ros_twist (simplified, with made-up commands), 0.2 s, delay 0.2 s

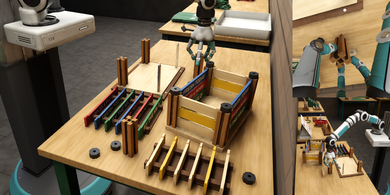R 631 390 113, 0 0 -100, 85 52 0, 43, tips 0 -29 147, 113 -37 129, 18 24 147, -18 24 147, -112 -36 129. Base. Camera 979 -702 558, -43 74 -51, 86 51 0

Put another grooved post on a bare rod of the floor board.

twist: {linear: {x: 0.000, y: 0.000, z: 0.000}, angular: {x: 0.00, y: 0.00, z: 0.00}}
gripper: {position: 0.020}
thumb: {thumb_x: 0.000, thumb_y: 0.014, thumb_z: 0.000}
index: {index_x: 0.000, index_y: 0.000, index_z: 0.000}
middle: {middle_x: -0.008, middle_y: -0.011, middle_z: 0.000}
ring: {ring_x: 0.008, ring_y: -0.011, ring_z: 0.000}
little: {little_x: 0.000, little_y: 0.000, little_z: 0.000}
cmd_vel: {linear: {x: 0.000, y: 0.000}, angular: {z: 0.00}}
